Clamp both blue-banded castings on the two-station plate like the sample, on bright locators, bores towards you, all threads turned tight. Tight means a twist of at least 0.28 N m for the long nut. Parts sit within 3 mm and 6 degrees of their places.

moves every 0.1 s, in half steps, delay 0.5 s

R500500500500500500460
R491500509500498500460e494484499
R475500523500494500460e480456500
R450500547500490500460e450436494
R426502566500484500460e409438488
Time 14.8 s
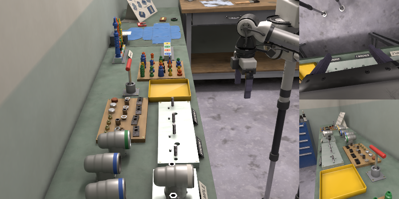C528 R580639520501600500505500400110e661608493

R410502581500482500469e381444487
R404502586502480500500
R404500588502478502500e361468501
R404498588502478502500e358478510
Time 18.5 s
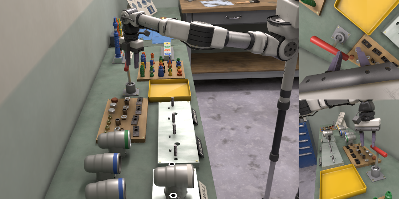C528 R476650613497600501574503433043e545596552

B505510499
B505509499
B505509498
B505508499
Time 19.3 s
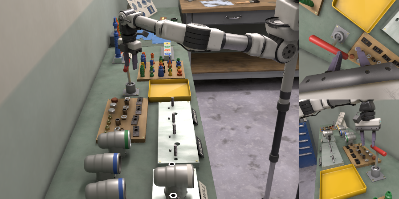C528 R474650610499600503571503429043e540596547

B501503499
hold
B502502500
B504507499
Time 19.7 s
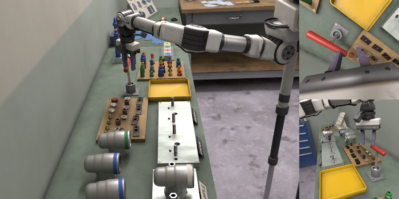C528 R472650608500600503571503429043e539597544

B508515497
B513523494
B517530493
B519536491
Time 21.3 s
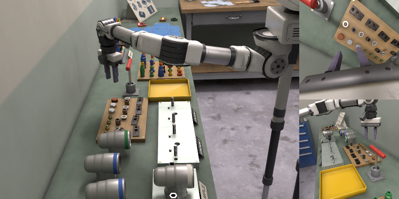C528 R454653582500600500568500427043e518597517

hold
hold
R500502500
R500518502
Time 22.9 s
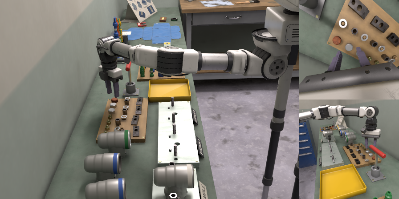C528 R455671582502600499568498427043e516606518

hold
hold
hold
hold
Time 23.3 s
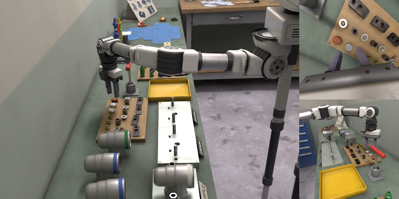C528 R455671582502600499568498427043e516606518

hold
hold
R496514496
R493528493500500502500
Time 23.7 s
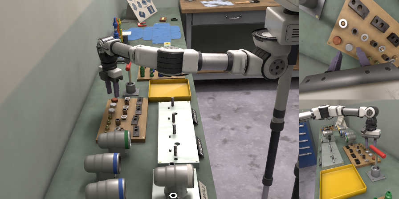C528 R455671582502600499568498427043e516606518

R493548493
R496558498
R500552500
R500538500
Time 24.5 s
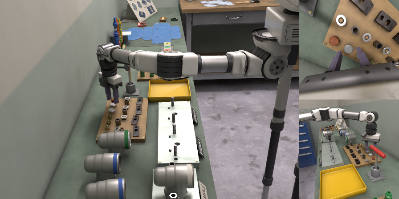C528 R454681581501600499568499427043e516612517

R500500502500500500460
R500500500500500500460
R500500500500500500467
hold
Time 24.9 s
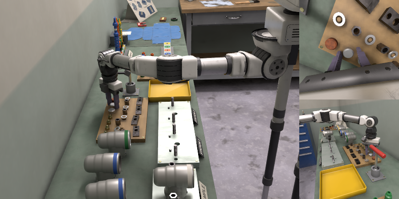C528 R454685581501600499568499427043e516613517

hold
hold
hold
R500478500
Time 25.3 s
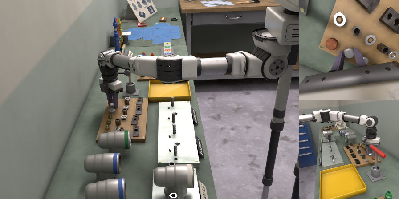C528 R454685581501600499568499427029e516613517

R502454498502498502500
R521426490502492502500
R548414481500484500500
R582426471498474498500
R607450462498466498500
R620472457500460498500
R624482455500458498500
R626492456500458498500
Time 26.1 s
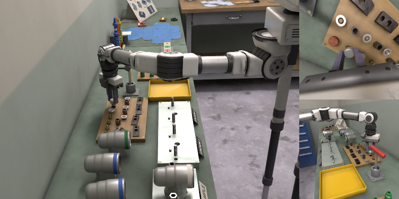C528 R456674580500600500571500430029e518605512

R626498456498460498500
R626504456498460498500
R624512455500460498500
R617526459500460498500
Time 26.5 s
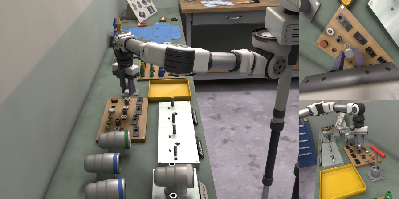C528 R478665573500600500586500449029e526596494

R605542463500464498500
R569550476500476498500
R534548488
R508530497
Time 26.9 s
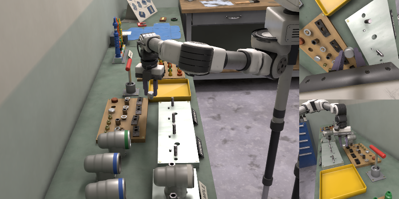C528 R503664564500600499597500475029e538590479

R502512500
R500500500500498500500
hold
hold
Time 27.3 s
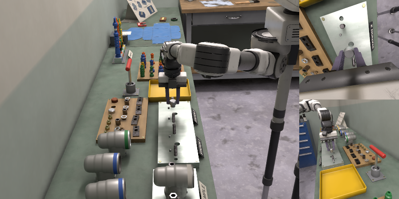C528 R521672557500600500600500496029e543590473

R499510506
R497518508
R497520508
R500516504
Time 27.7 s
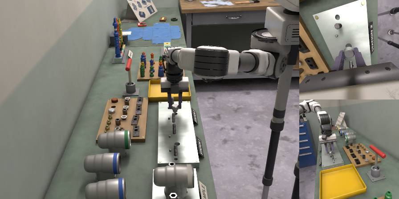C528 R522675557501600500600499497029e543591473

R500516500
R500518498
R498518500
R500512500
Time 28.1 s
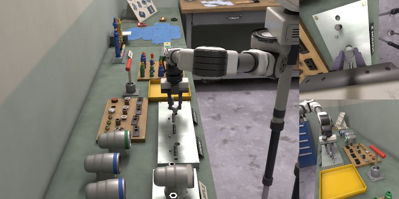C528 R521678558501600500600499497029e541592474

hold
hold
R498502500500500500514
hold
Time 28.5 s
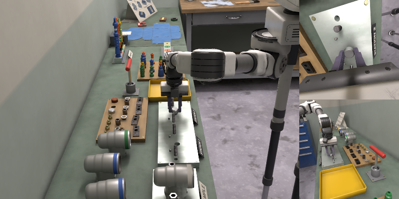C528 R521681558501600500600499497029e540594474

hold
hold
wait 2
R502496500
R502480500
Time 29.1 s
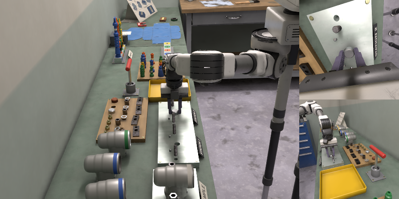C528 R521682558501600500600499497032e540595474

R496458500
R473436503
R447424508
R416436515
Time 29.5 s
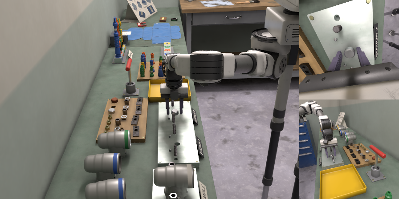C528 R521682558501600500600499497043e540595474

R393456518
R381474521
R377486520
R377494520
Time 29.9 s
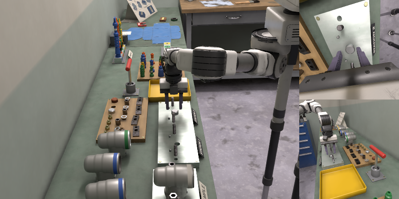C528 R516670559501600500600499497043e541589475

R375500518
R375506518
R377514520502500504500
R385532517
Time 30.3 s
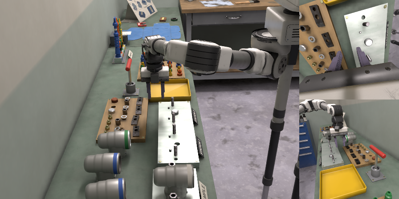C528 R493664563501600500600499497043e534591484

R400546515
R435554509
R467550504
R490532501
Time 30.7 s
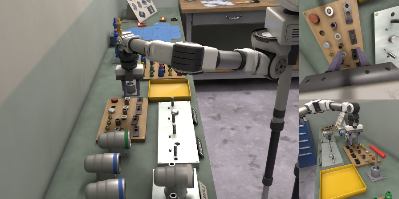C528 R471664566502600500600498497043e524596497

hold
hold
hold
R502518498
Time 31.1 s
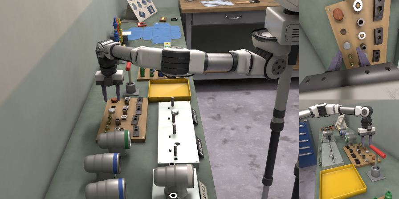C528 R453674569501600500600499497043e519605507

R502536498
R502546498
R500542500
R500526500
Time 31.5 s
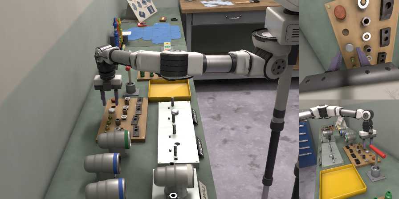C528 R453676569500600500600500497043e519605508

hold
hold
R500500500500500500460
R500500500500500500460
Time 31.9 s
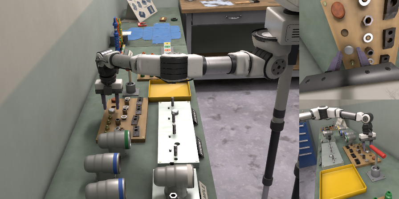C528 R453683569500600500600500497043e518609507

R500500500500500500460
hold
R500500500500500500464
hold
hold
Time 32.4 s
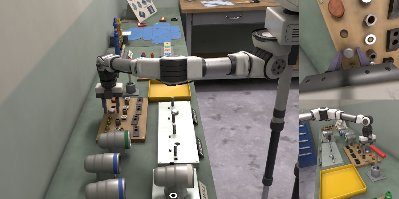C528 R453685569500600500600500497043e518610507

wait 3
R500476500
R502450498
R523424478
R548416453
R572432428
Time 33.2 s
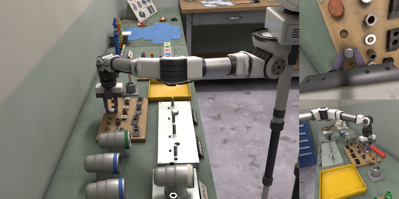C528 R453685569500600500600500497029e518610507

R588454413
R597476404
R599484402498500498500
R599492402
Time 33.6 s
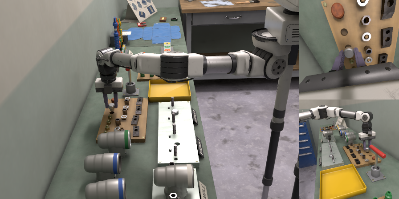C528 R458672564499600500600501497029e522602501

R599494402
R600498400
R600502400
R599508402
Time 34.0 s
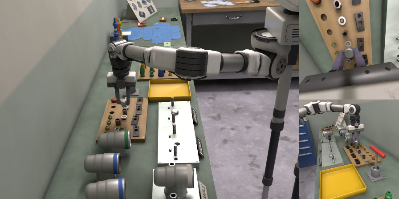C528 R474665548499600500600501497029e537594479

R599514404
R595526406
R586540415e617506461
R559548442e575514476
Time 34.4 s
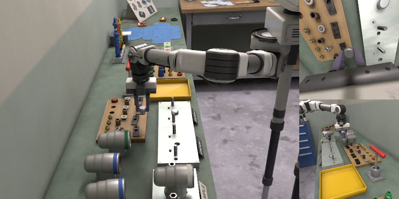C528 R494664528500600500600500497029e558590461

R529548471
R509532491
hold
hold
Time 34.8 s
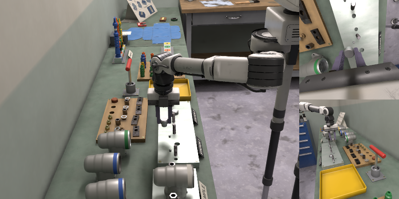C528 R514668509500600500600500497029e583591449

hold
R502506498
R502514498
R502516498
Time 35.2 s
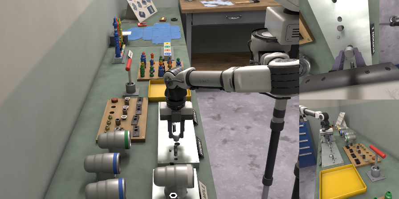C528 R520676503500600500600500497029e588594448

R500514500
R502516500
R502520500
R500516500
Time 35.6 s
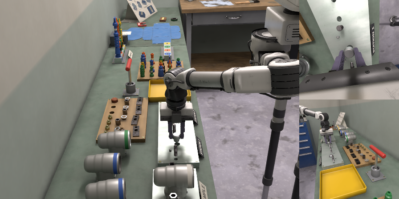C528 R520677503500600500600500497029e588595447

R500510500
R500504500
hold
hold
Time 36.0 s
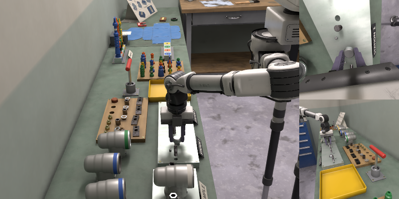C528 R520680503500600500600500497029e587597447

R500500500500500500513
hold
hold
hold
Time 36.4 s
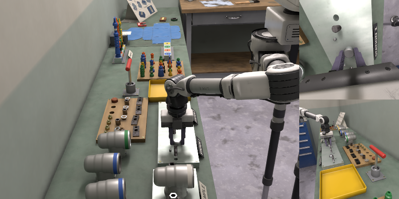C528 R520682503500600500600500497029e587597447

R500496500
R500478500
R496458504
R478438518
R452428537500500500489
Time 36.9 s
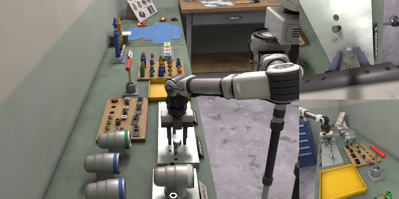C528 R520682503500600500600500497042e587597447

R427438558
R412458571
R403474578
R399484579
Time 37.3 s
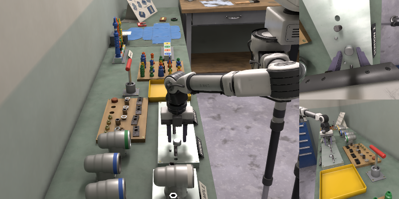C528 R520676503500600500600500497042e586593448

R399490579
R401494579
R401498579
R399502577
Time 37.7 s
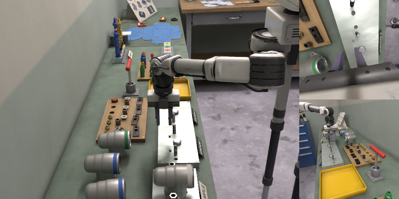C528 R502665518500600500600500497031e566590456

R399508577
R399514577
R405528574
R414542565
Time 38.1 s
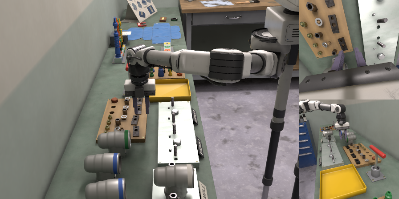C528 R483663532501600500600499497031e544592471

R443550540
R472548517
R492530501502500502500
R498512500
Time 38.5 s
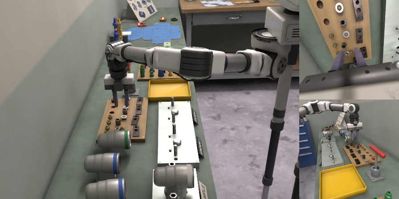C528 R463665548501600500600499497031e527597491

R498502498
hold
hold
hold
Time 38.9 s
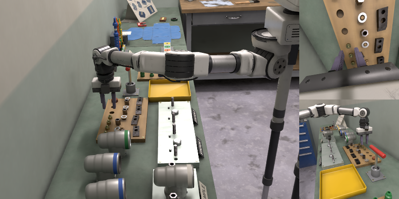C528 R453674556501600499600499497031e522604499

R500510500
R500522498
R500536498
R500542498
R500538502
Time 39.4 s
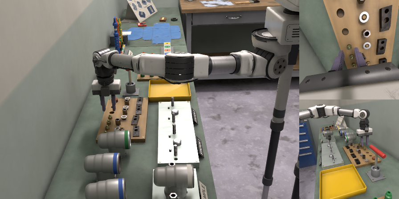C528 R453675556500600500600500497031e522604499

R500526502
R500514500
hold
hold
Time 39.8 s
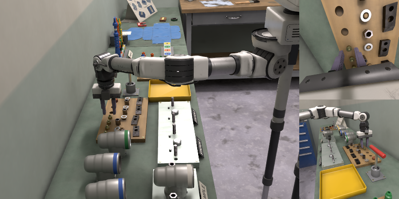C528 R453681555500600500600500497031e522607498

R500500500500500500469
hold
hold
hold
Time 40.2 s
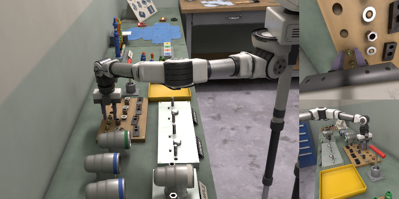C528 R453685556500600500600500497031e521609499

hold
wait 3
R500480500
R504456500
R517426506
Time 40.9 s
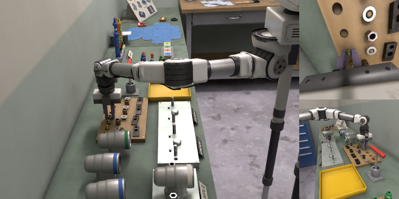C528 R453685556500600500600500497016e521609499

R539414514
R570426526
R599450535
R612464541
R614466543
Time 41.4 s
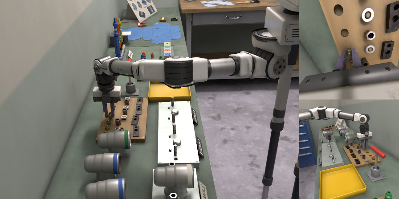C528 R454679556500600500600500497016e522605498

R616468543
R616468541
R616472541498500498500e509490491
R616480543e500506496
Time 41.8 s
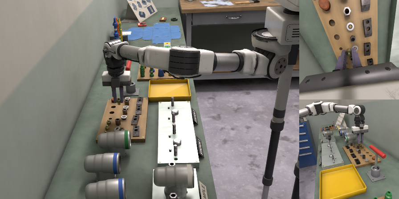C528 R469666561499600500600501497016e528595492

R614506543
R606532538
R583566529
R554588522
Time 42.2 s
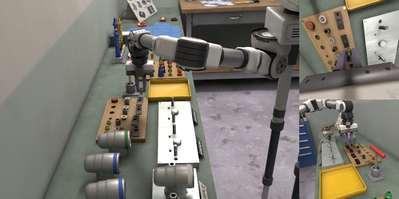C528 R495658571499600500600501497016e531588489

R525582511
R509560505
R502530500
R500510500
